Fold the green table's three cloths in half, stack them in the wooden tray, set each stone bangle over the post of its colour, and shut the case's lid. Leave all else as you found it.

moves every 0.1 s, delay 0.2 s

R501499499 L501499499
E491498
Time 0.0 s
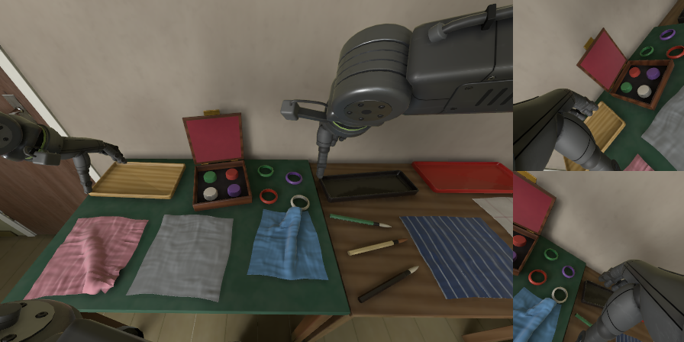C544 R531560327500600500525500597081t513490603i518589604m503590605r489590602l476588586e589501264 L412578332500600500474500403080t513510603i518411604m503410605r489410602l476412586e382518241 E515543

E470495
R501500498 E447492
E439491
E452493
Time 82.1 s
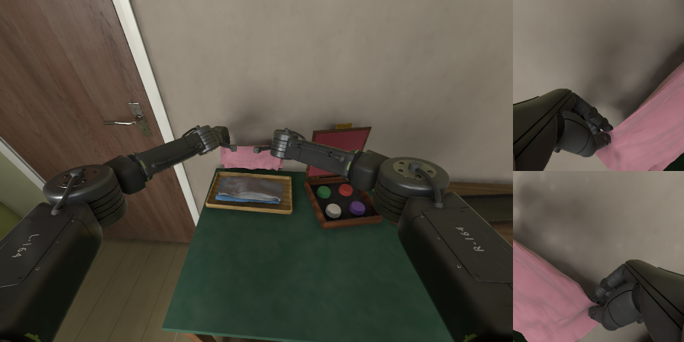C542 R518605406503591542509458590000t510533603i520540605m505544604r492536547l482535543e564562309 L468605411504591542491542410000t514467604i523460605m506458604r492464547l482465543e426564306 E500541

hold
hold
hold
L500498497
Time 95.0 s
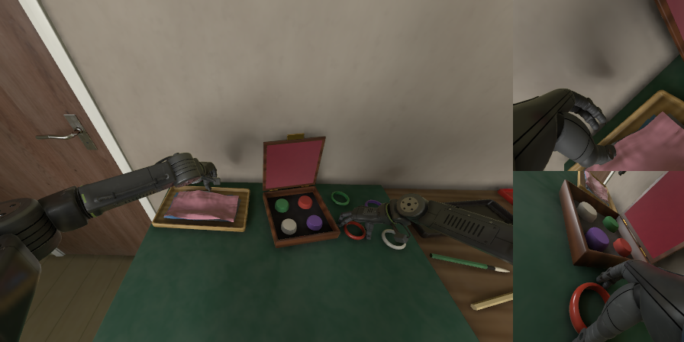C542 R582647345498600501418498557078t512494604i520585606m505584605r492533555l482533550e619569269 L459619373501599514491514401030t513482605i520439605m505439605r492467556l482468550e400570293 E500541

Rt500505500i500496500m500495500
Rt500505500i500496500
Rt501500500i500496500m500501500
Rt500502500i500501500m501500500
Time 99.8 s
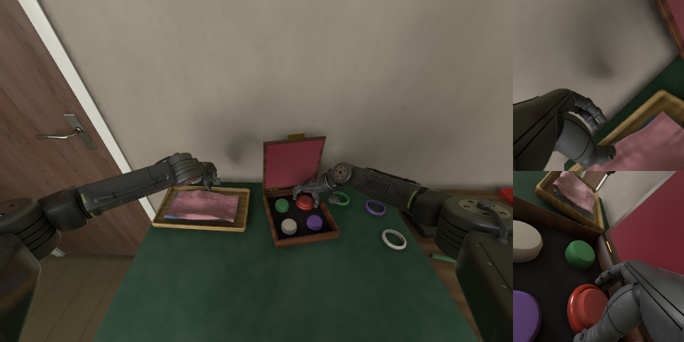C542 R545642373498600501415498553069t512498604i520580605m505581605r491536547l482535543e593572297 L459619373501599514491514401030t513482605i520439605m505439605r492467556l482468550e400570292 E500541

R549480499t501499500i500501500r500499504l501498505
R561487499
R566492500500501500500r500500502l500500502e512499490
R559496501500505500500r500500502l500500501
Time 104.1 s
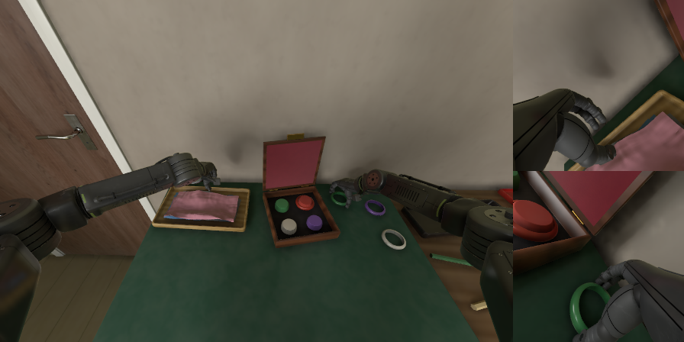C542 R580647380499600502457498590069t512498604i520579605m505580605r492534555l482533550e599573292 L459619373501599514491514401030t513482605i520439605m505439605r492467556l482468550e400570292 E500541

Rt500506501i500499500m500499500
Rt500511501i500497501m500496500r500500498l500500498
Rt500515501i499494501m500493500
R500497498t500513500r500500497
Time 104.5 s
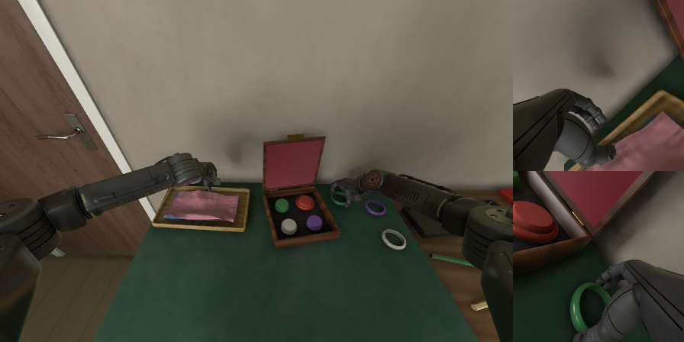C542 R580647380499600502457497590067t513499604i520578605m505579605r492534555l482533550e600572292 L459619373501599514491514401030t513482605i520439605m505439605r492467556l482468550e400570292 E500541

R499494498l501500498
R497485498m500493499r500500498
R495475498r500500498l501500498
R491467496500498500500r500500498l500500498
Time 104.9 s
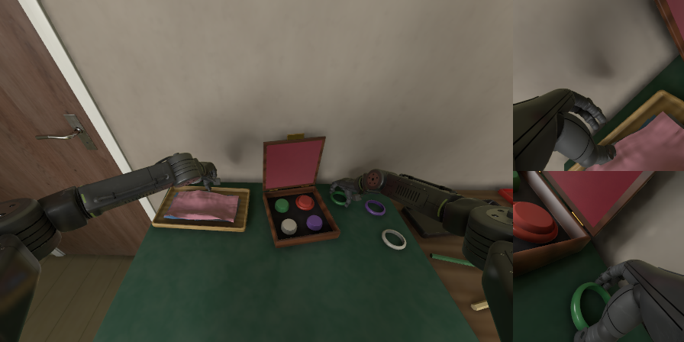C542 R580646380499600502457498590064t512502605i520578606m505579606r492534553l482533548e600572291 L459619373501599514491514401030t513482605i520439605m505439605r492467556l482468550e400570292 E500541

R490465494500495500500
R491471492500489500500r500500498l500500498e506486499
R493480491500483500500e503495498
R496488490499479500500
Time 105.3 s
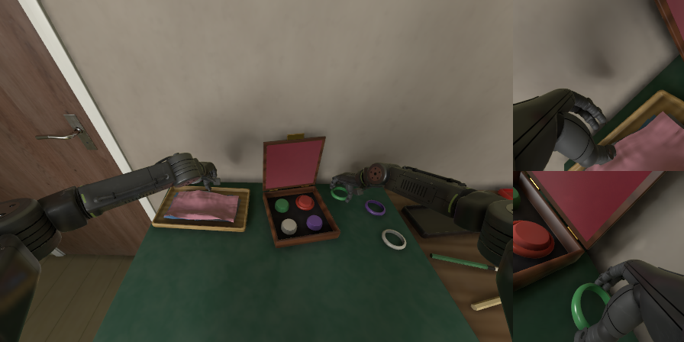C542 R578638379499600503455497589063t512502604i520577606m505578605r492534550l482533545e603567290 L459619373501599514491514401030t513482605i520439605m505439605r492467556l482468550e400570292 E500541

R497493490499477500500r500501498l500501499
R498495489500475500500
R497496489500475501500
R493497489500477501500
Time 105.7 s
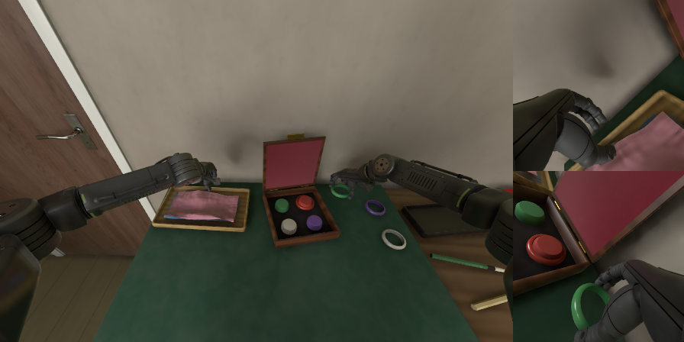C542 R577633377499600501438498579063t512502604i520577606m505578605r492534549l482533544e604566289 L459619373501599514491514401030t513482605i520439605m505439605r492467556l482468550e400570292 E500541

R486497490500479501500
R471498491500485500500
R456498492500490500500
R442499492e491496508
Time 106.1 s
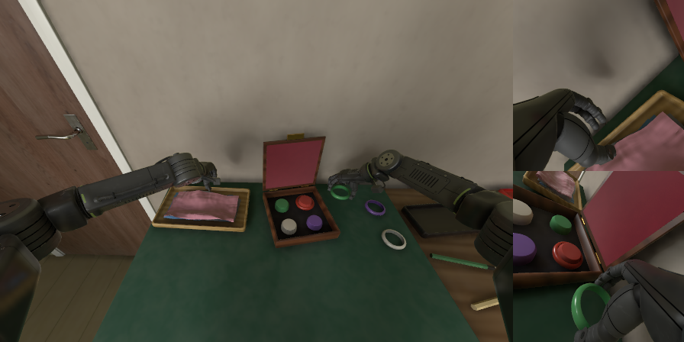C542 R575632374498600501420498560063t512502604i520577606m505578605r492535548l482534543e603568290 L459619373501599514491514401030t513482605i520439605m505439605r492467556l482468550e400570292 E500541

R435499492e488494512
R431499492e484494515
R429499493e480495516
R429499493e476496518
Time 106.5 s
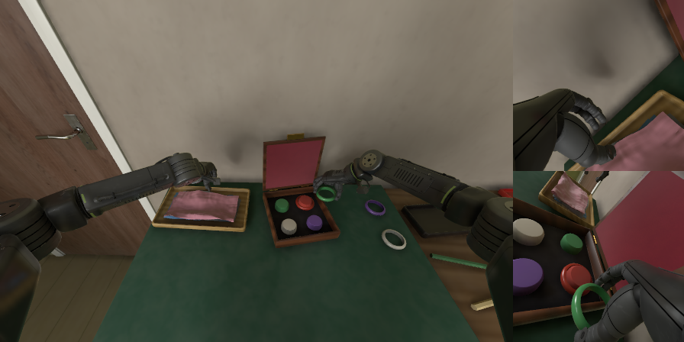C542 R559632372498600501415498553063t512502604i520577606m505578605r492535548l482534543e600568292 L459619373501599514491514401030t513482605i520439605m505439605r492467556l482468550e400570292 E500541

R430500493e472496520
R437503493e472497518
R448507494e473500516
R465510495
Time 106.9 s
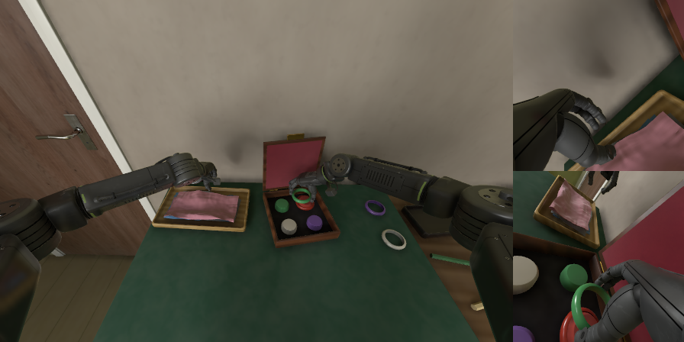C542 R537632370498600501415498553063t512502604i520577606m505578605r492535548l482534543e594566298 L459619373501599514491514401030t513482605i520439605m505439605r492467556l482468550e400570292 E500541

R480510496
R491507497
hold
hold
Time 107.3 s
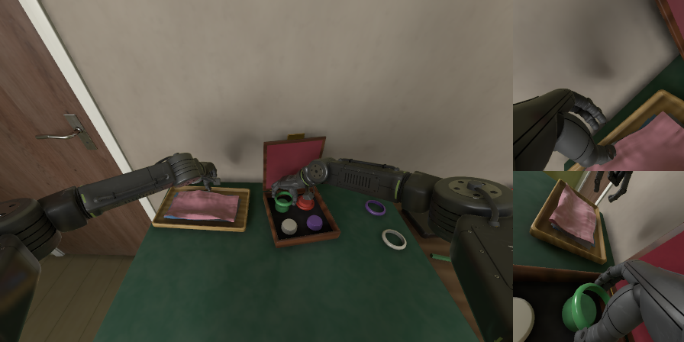C542 R523635368498600501415498553063t512502604i520577606m505578605r492535548l482534543e587566302 L459619373501599514491514401030t513482605i520439605m505439605r492467556l482468550e400570292 E500541

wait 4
R501499499
hold
hold
hold
R500502500
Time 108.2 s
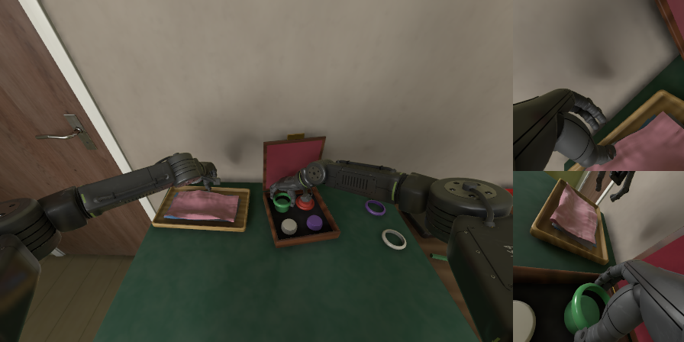C542 R522636368498600501415498552063t512502604i520577606m505578605r492535548l482534543e586566302 L459619373501599514491514401030t513482605i520439605m505439605r492467556l482468550e400570292 E500541

R500505500
R500510500
R500513500
R500516499
R500516499
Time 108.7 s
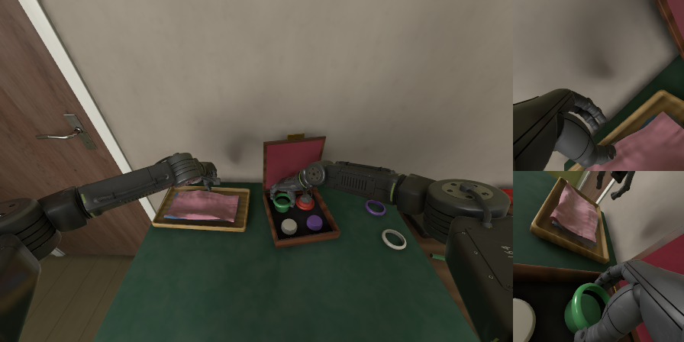C542 R522638369498600501415498553063t512502604i520577606m505578605r492535548l482534543e586568302 L459619373501599514491514401030t513482605i520439605m505439605r492467556l482468550e400570292 E500541

R500514499
R500511499
R500507499501500500500
hold
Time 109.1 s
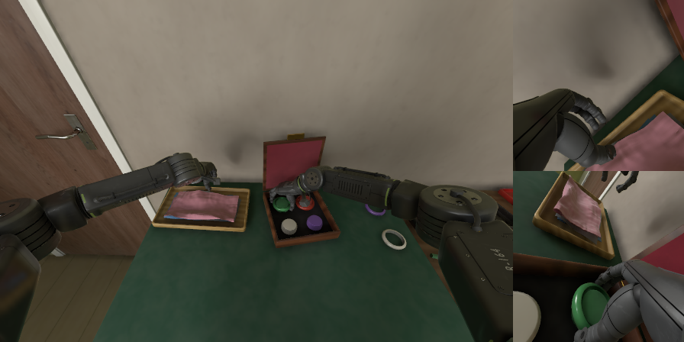C542 R522643369498600501415498552063t513502604i520577606m505578605r492535548l482534543e584571302 L459619373501599514491514401030t513482605i520439605m505439605r492467556l482468550e400570292 E500541

hold
hold
Rt499509501i500497500m500496501r500501500
R500499500t500503500i500499500m500499500
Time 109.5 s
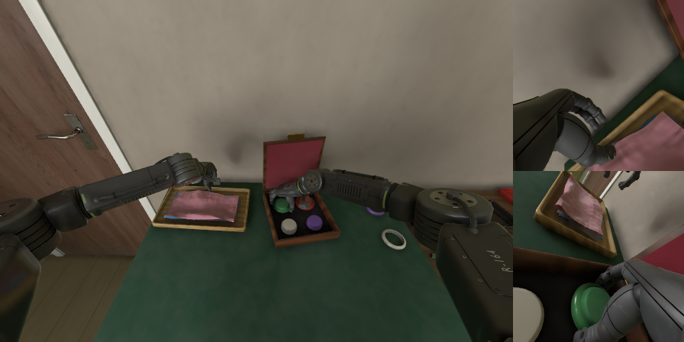C542 R522645369498600502415497552063t513502604i520577606m505578605r492535548l482534543e584572302 L459619373501599514491514401030t513482605i520439605m505439605r492467556l482468550e400570293 E500541

Rt500499500i500501500m500501500r500499500
R500497499t500499500i500502500m500501500r500499500
R500490499t500499500i500502500m500502500
R502481499t500498500i500503500m500503500
R507472498500501500500t500494500i500506500m500506500r500500501l500500501
